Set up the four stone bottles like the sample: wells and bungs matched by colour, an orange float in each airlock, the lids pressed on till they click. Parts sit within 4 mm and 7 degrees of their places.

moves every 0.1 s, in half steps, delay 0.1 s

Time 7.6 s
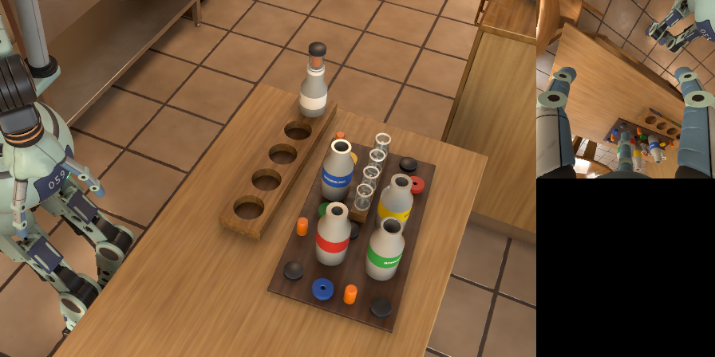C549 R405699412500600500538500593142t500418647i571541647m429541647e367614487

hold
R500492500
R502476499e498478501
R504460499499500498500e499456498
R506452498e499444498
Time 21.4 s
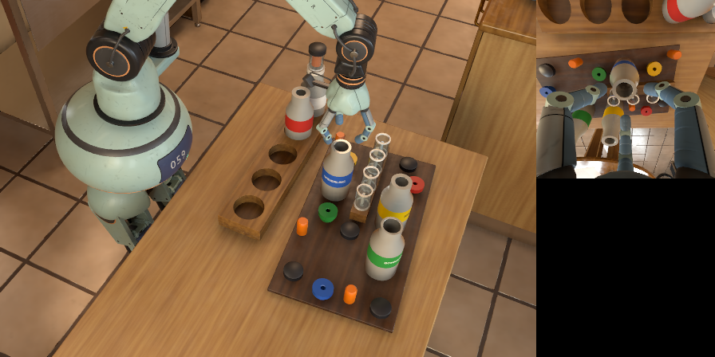C549 R543731484499600501583500556060t500462646i533519647m467519647e474615499

hold
hold
R500520500
R500540500
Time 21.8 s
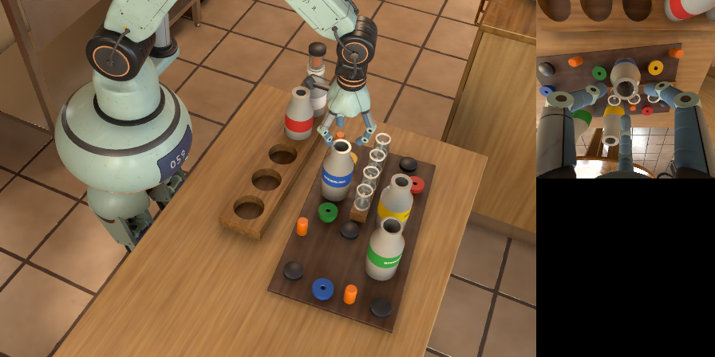C549 R543731484500600500583500556060t500462646i533519647m467519647e475616498

R500556500
R500556500
R500536500
R500512500
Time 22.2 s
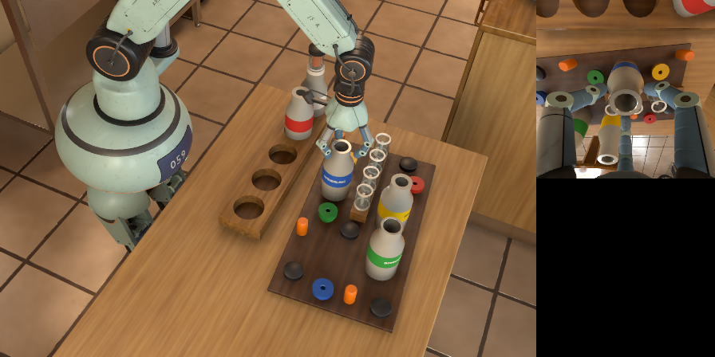C549 R543743484499600500583500556060t500462646i533519647m467519647e480620497

hold
hold
Rt500511501i489494500m511494500
hold
Rt500511501i489494500m511494500
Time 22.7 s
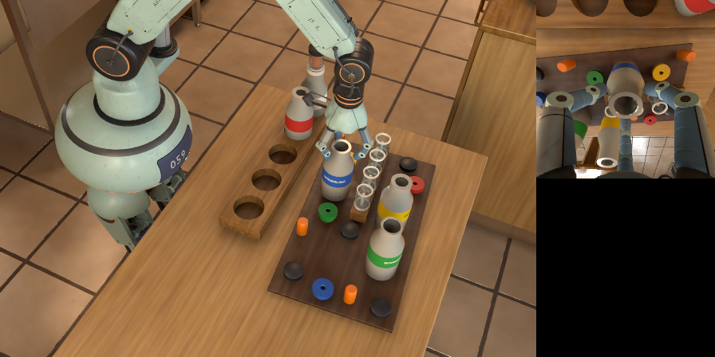C549 R543743484500600500583500556057t500463646i532518647m468518647e481620497

Rt500503499i495497499m505497499
Rt500510495i486492493m513493494
R500500500t500518492i476486487m523487488
R500496500t500522490i473484484m526485485
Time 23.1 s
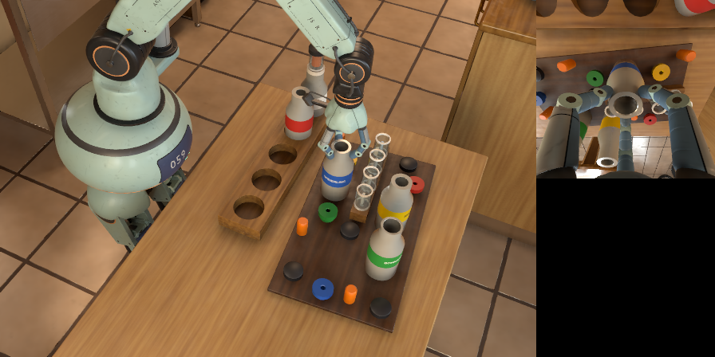C549 R543743484500600500583500556041t500471647i525514647m476514647e481620497

R500486500
R497468499499500498500
R487452495
R458444483t500520491
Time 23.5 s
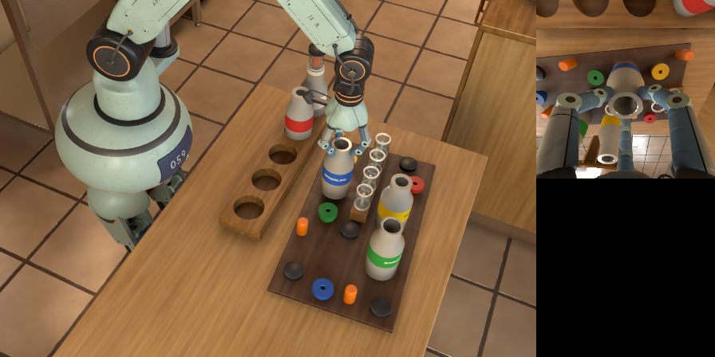C549 R543740484500600500583500556038t500472646i524513646m477514646e479619497

R430448469
R409464461
R400480456
R398490455
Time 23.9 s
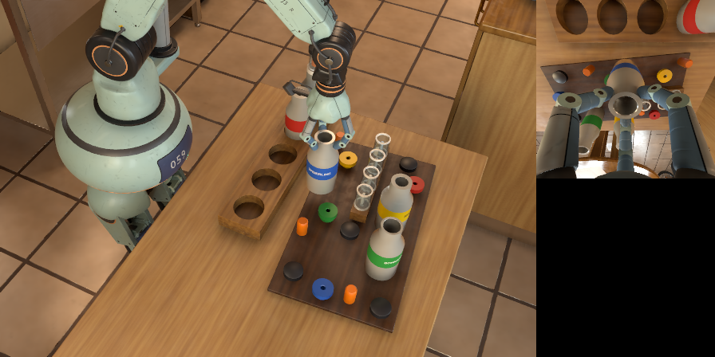C549 R529731478501600500583499556038t500472646i524513646m477514646e466610497

R398492455
R396494456
R401496458
R418496466
